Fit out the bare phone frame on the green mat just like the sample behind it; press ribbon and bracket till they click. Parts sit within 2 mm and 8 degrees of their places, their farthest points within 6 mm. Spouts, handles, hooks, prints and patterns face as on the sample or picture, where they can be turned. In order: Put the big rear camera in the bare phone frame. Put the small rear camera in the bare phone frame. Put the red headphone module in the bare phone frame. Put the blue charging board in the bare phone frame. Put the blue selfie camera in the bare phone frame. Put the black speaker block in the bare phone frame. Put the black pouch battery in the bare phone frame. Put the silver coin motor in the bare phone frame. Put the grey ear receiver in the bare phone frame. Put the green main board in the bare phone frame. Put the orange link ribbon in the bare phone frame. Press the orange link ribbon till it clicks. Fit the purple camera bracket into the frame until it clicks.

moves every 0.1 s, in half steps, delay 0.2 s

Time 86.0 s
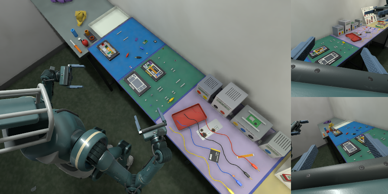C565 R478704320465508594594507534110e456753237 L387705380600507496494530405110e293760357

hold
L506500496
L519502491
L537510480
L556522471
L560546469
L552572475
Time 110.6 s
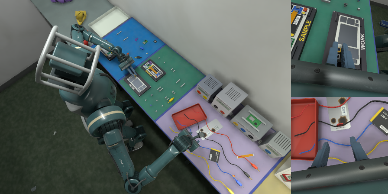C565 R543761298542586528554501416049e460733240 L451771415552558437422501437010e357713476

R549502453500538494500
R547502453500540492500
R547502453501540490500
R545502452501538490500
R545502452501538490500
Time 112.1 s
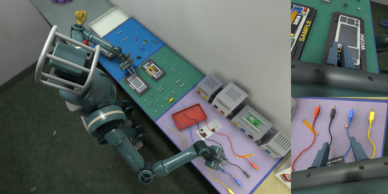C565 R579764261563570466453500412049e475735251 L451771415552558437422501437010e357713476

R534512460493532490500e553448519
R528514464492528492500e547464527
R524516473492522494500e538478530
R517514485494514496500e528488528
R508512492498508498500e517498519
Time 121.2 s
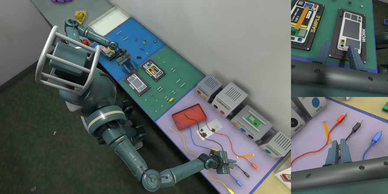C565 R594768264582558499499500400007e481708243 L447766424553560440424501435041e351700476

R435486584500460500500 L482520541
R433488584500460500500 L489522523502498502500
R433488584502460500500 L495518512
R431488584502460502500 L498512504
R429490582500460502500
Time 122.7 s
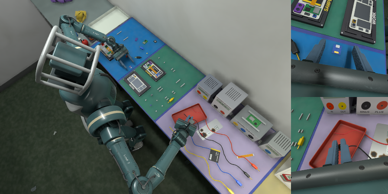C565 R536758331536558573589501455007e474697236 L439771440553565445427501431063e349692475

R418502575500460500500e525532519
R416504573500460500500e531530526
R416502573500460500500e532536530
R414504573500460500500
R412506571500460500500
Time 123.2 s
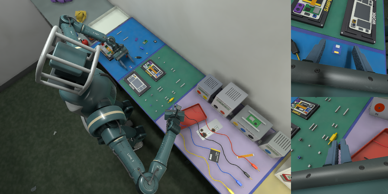C565 R514758351507557582600500491007e480705241 L439771440553565445427501431063e349692475

R410508571500460500500
R410512569500462500500
R408512567500462500500
R404516565500460502500
R402520563500462502500
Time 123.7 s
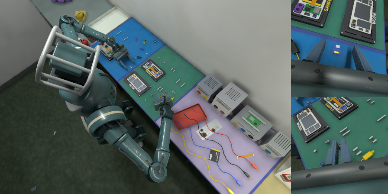C565 R493759368480557580597500524007e489718253 L439771440553565445427501431063e349692475

R407524555500466500500
R411526543500470500500e516536567
R424528528500476500500e509528551
R441528513500484500500
R460526502500492500500
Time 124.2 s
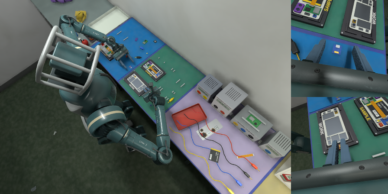C565 R468764384455557569584500555007e496731272 L439771440553565445427501431063e349692475

R476518497
R490508497
hold
R500500500
hold
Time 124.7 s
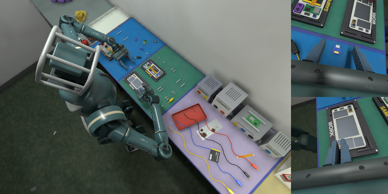C565 R456770386448557564577500563007e495735276 L439771440553565445427501431063e349692475

hold
R500504500500498500500 L502514500500506500468
R500506500 L504528500500512500500
R500508502 L502528502
R500508502 L500518500
L500512500
L500510500
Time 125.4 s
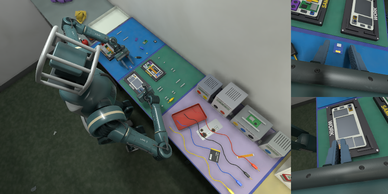C565 R456771386448557563577500564007e495735277 L440775440550564442424501435041e350697476

hold
hold
L500500500
L500498500
hold
hold
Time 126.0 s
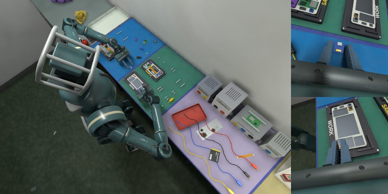C565 R456772386448557564577500564007e495735277 L440776440550564442424501435031e351698476

hold
R500500500500500500504 L500500500500502500488
hold
L500500500500500500500
hold
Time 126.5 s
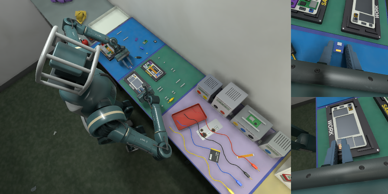C565 R456772386448557563577500564011e495735277 L440776440550565442423501436025e351698476

R500494498 L500494498
R502482494 L502482494500500500495
R513470479500498500520 L509470478
R530462458 L519462455
R546464436 L530462434
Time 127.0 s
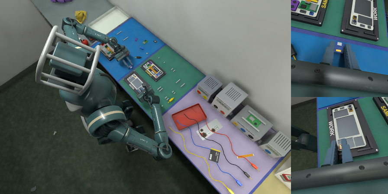C565 R456770386448557563577500564011e495735276 L440774439550565442424501435023e350697476

R555476421500498500500 L537466418500502500500
R557490417 L539474408
R554504425 L541482406
R544516438500498500500 L541490406
R533526454 L541496406500500500500
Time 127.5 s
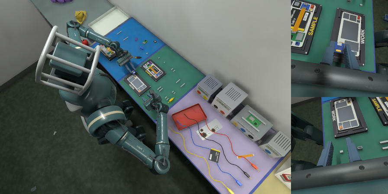C565 R469763367447557563576500565031e492724260 L449765419549564441423501436023e354705476

R520528473 L539506412
R509522486 L537512420500502500500e571584478
R502514496 L530520436e559566475
L521526453
L512526471
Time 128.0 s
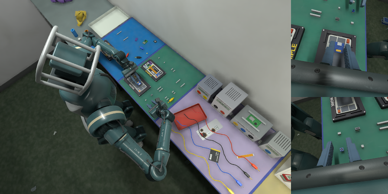C565 R476769359446557563576499565031e488720253 L459766395548564440422501438023e371729474

L505520486
L502512496
L500506500
hold
hold
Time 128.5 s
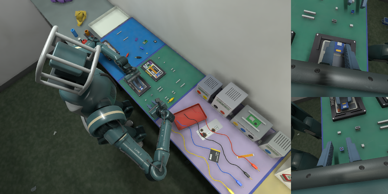C565 R475769359446557562576500565031e487721253 L462771390548564440422501437023e377737469

hold
R500510500500500502485
R500520500 L498502502
R500522500 L498504502
R500516500 L500504502
R500508500 L500506500
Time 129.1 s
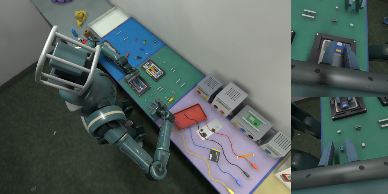C565 R475771359446556562576500565022e487722253 L461771390548564440422501437023e376737469

L500506500
L500504500
hold
hold
R500500502500500500491 L500502500500500500510
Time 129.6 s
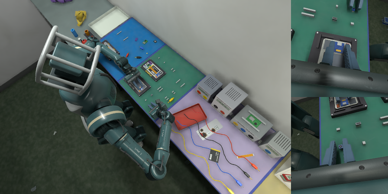C565 R475773359446556562576500565016e487723254 L461773390548564440422501438023e376737469

L500502500500500500505
hold
L500500500500500500497
hold
R500500498500500500497
R498494502 L502494504500498500535
R496484508 L503484512500496500500
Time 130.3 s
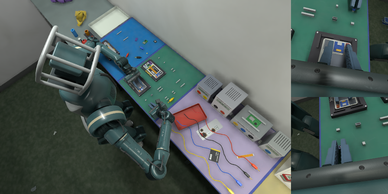C565 R475773359446556562576500565008e487723254 L461773390548564440422501438029e376737469

R485472523 L508476531502488502500
R470466542 L517472557502478502500
R454466562 L524474577502470502500
R444472575500502500500e533520556 L527478592504464502500
R439478581 L527482596504462504500
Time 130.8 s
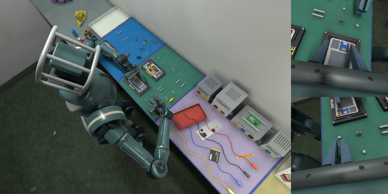C565 R473769362446556562576500565008e489723256 L463769395551565444426500433050e374734471

R439484585 L528486600502460504500
R437490585 L528490600502460504500
R437494585500502500500 L528492598502462504500
R439498585 L527494598502462504500
R439504585 L526496600502460504500e498486506
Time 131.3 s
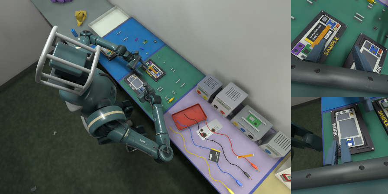C565 R456763384446557562576500565008e497731276 L470764422566568468456500410064e368726474

R441510581 L526498600502460504500
R446514573 L528498600502462504500
R457520558500502500500 L528500598502462504500
R470526542 L527500598502460504500
R480526527 L527502598502460504500
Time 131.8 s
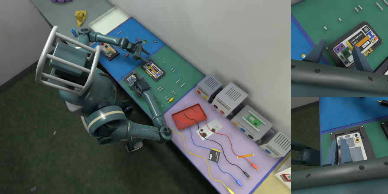C565 R441764404447557563576500565008e497741302 L477763446570571490486500401064e368723476

R491520514 L526504600500462504500
R498512504 L526508600500462504500
L526510600500460504500
L525512594500462504500
L521514585500466504500
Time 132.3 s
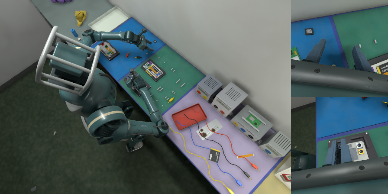C565 R435770413447557563577500564008e493745309 L484764475565574517525500403064e374727475

L518518571500472504500
L515522555500478502500
L510522537500484502500
L505518520500492500500
L502512508
